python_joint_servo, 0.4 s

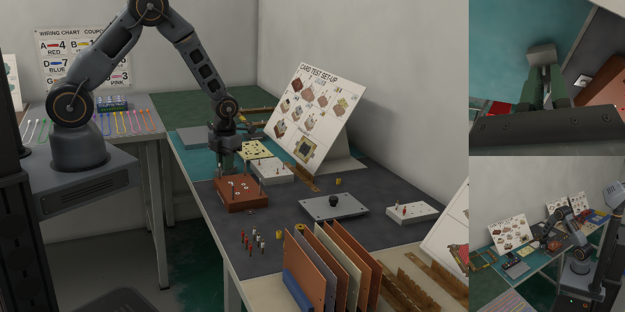R joints 26 37 114 0 29 -29, 428 -180 32, 0 0 -100, 5 -100 0, 14. Torso joints 523. Base. Camera -334 -1030 557, 63 67 -40, 73 -69 -1
arm.servo_j([0.455, 0.639, 1.996, -0.002, 0.508, -0.507])
arm.gripper.move(0.014)
torso.move(0.523)
base.move(0.000, 0.000, 0.000)

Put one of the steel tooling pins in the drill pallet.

arm.servo_j([0.422, 0.683, 1.894, -0.001, 0.567, -0.474])
